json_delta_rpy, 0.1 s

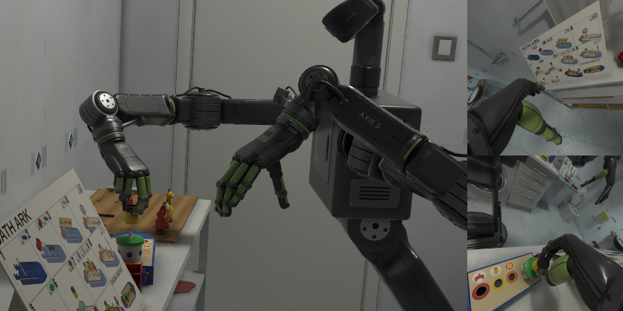R 508 53 155, 0 1 -100, -66 75 1, 21, tips 15 29 125, 24 65 125, 6 65 125, -10 43 56, -22 42 50. L 296 403 268, 0 0 -100, -94 -35 0, 96, tips 15 12 123, 21 -106 124, 4 -106 125, -13 -107 122, -28 -104 102. Base. Camera 456 1646 613, -10 -97 -21, -99 8 6

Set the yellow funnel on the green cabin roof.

{"right": {"position": {"x": -0.1, "y": 1.6, "z": -1.2}, "rotation": {"roll": 0.0, "pitch": -0.4, "yaw": 0.5}, "grip": 0.06}, "left": {"position": {"x": 0.0, "y": -0.3, "z": 0.1}}}
